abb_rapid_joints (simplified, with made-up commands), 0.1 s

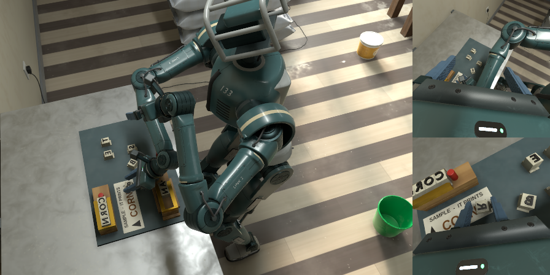R joints 81 -11 -105 83 -141 95 115, 484 96 39, 71 -20 -68, -27 -96 1, 42. L joints 80 37 -37 127 -89 89 15, 371 51 349, 36 -65 -66, -92 -37 -14, 110. Torso joints 396. Base. Camera 440 861 1231, -19 -58 -79, -95 30 0
T_ROB_R: MoveAbsJ [80.7,-10.7,-105.3,82.9,-140.9,95.4,114.9], v10, fine, tool0;
T_ROB_R: g_MoveTo 41.7;
T_ROB_L: MoveAbsJ [80.1,37.2,-36.9,127.5,-89.4,88.8,15.3], v10, fine, tool0;
T_ROB_L: g_MoveTo 110.0;
Set_torso [396.5];
Set_base [0.0,0.0,0.0];

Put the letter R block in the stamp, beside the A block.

T_ROB_R: MoveAbsJ [80.8,-10.7,-105.3,82.9,-140.9,95.4,114.9], v20, fine, tool0;
T_ROB_R: g_MoveTo 1.7;
Set_base [-0.1,0.1,0.0];
